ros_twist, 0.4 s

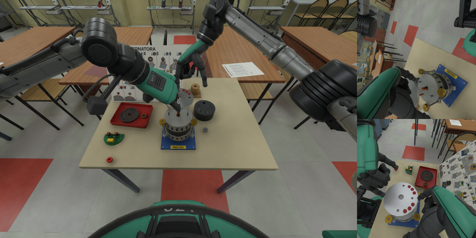R 487 -44 1083, -49 -14 -86, 24 93 -28, 59, tips 14 -4 124, 15 97 126, 6 44 74, -10 40 66, -21 39 59. L 391 48 1078, 45 8 -89, 20 96 19, 59, tips 15 4 125, 15 -98 126, 7 -43 74, -10 -41 66, -22 -40 59. Base. Head 0 48. Camera 104 0 1365, 63 0 -78, 0 -100 0

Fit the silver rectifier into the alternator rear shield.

right_twist: {linear: {x: 0.002, y: 0.007, z: -0.007}, angular: {x: -0.15, y: 0.03, z: 0.05}}
right_gripper: {position: 0.044}
right_thumb: {thumb_x: 0.000, thumb_y: 0.000, thumb_z: 0.000}
right_index: {index_x: 0.002, index_y: -0.003, index_z: 0.000}
right_middle: {middle_x: 0.000, middle_y: 0.000, middle_z: 0.000}
right_ring: {ring_x: 0.000, ring_y: 0.000, ring_z: 0.000}
right_little: {little_x: 0.000, little_y: 0.000, little_z: 0.000}
left_twist: {linear: {x: -0.006, y: -0.001, z: -0.018}, angular: {x: -0.15, y: 0.03, z: 0.06}}
left_gripper: {position: 0.055}
left_thumb: {thumb_x: 0.000, thumb_y: 0.000, thumb_z: 0.000}
left_index: {index_x: 0.000, index_y: 0.000, index_z: 0.000}
left_middle: {middle_x: 0.000, middle_y: 0.000, middle_z: 0.000}
left_ring: {ring_x: 0.000, ring_y: 0.000, ring_z: 0.000}
left_little: {little_x: 0.000, little_y: 0.000, little_z: 0.000}
cmd_vel: {linear: {x: 0.000, y: 0.000}, angular: {z: 0.000}}
head: {pan: 0.00, tilt: 0.00}
